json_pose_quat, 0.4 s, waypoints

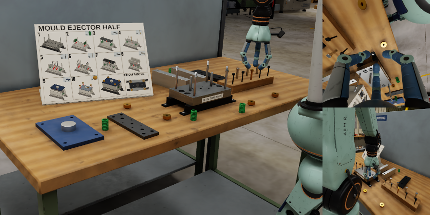R 239 118 1049, 0 0 -100, -54 84 0, 33, tips 0 -25 146, 22 13 146, -21 12 146. Base. Camera -606 1266 1380, 72 -60 -35, -63 -78 4
{"arm": {"position": [0.239, 0.118, 1.049], "rotation": [0.001, -0.284, 0.959, 0.001], "gripper": 0.033, "thumb": [0.000, -0.025, 0.146], "index": [0.022, 0.013, 0.146], "middle": [-0.021, 0.012, 0.146]}, "base": [0.000, 0.000, 0.000]}

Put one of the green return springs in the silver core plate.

{"arm": {"position": [0.229, 0.152, 1.049], "rotation": [0.001, -0.344, 0.939, 0.000], "index": [0.021, 0.013, 0.146]}}
